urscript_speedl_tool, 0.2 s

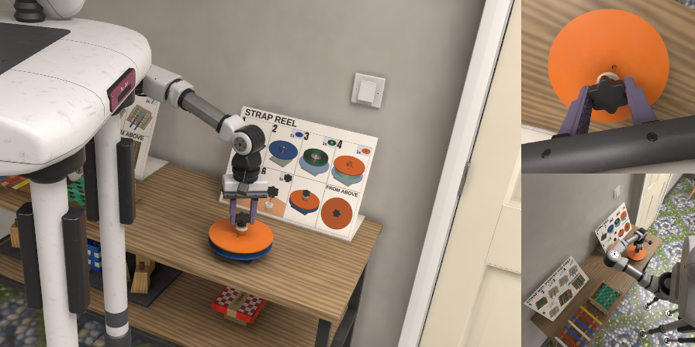R 20 772 1288, 1 100 0, -98 1 -17, 39. Base. Camera 872, 4 44 90, 100 -9 0

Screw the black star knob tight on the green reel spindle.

speedl(in_tool([0.000, 0.000, 0.000, -0.01, 0.02, 1.73]), a=5)
rq_move(192)
set_base([0.000, 0.000, 0.00])
